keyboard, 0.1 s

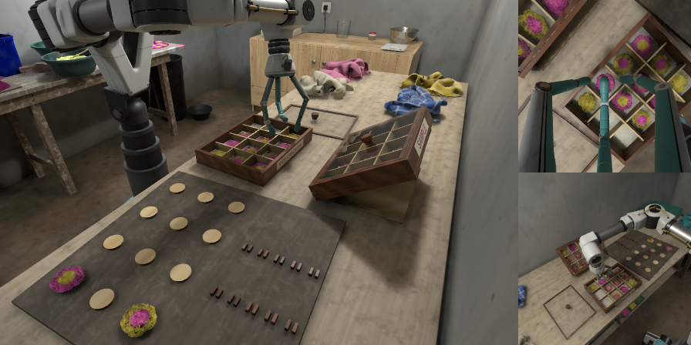R 65 394 811, 6 95 -29, -94 15 29, 59, tips 0 -38 200, 35 20 200, 27 -15 166. Base. Camera 472, -1 56 83, 100 1 0

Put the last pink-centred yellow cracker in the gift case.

> a11 r1 s20 i1
